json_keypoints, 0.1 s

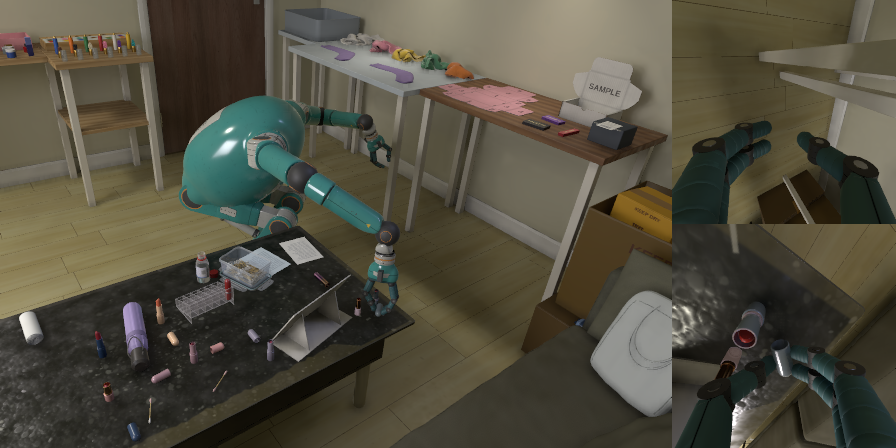R 592 -652 452, 2 -25 -97, 97 -21 7, 14, tips 0 -16 145, 12 14 146, -12 15 147. L 560 414 461, 46 19 -87, 67 56 48, 27, tips 0 23 145, 12 -21 146, -12 -21 146. Base. Camera 549 -1840 1438, -8 85 -51, 99 13 6
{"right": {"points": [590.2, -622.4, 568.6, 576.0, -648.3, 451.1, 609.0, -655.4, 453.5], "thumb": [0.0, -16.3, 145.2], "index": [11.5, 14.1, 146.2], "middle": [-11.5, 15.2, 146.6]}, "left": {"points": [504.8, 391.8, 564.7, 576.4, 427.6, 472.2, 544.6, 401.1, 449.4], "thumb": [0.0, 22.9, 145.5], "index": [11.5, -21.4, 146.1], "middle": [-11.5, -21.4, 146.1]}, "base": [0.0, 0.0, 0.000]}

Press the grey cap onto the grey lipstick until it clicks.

{"right": {"points": [585.3, -615.7, 609.4, 574.3, -637.9, 491.5, 593.0, -645.5, 492.9], "thumb": [0.0, -7.2, 141.7], "index": [11.5, 7.3, 143.6], "middle": [-11.5, 7.9, 144.3]}, "left": {"points": [504.6, 391.9, 564.7, 576.5, 427.9, 472.4, 544.3, 401.0, 449.3], "thumb": [0.0, 23.6, 144.9], "index": [11.5, -21.7, 146.2], "middle": [-11.5, -21.7, 146.2]}, "base": [0.0, -0.1, 0.000]}
